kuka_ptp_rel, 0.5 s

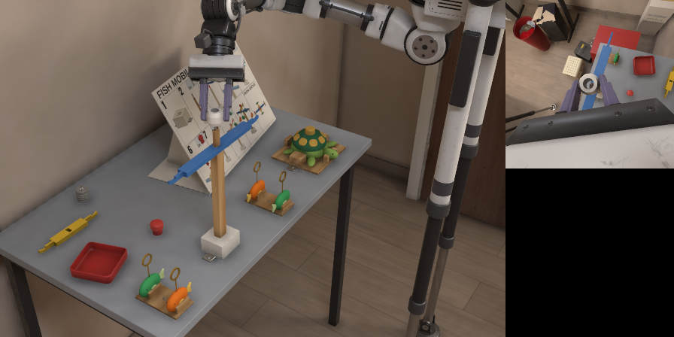R joints -6 101 -78 88 -67 66 -18, 524 548 354, -25 56 -79, 92 40 -1, 35. Torso joints 668. Base. Camera -111 1557 1040, 39 -72 -57, -88 -47 0

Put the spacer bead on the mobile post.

PTP_REL {A1 0.31, A2 -1.11, A3 -1.11, A4 1.07, A5 -1.02, A6 -1.31, A7 0.05}
GRIP(24.9)
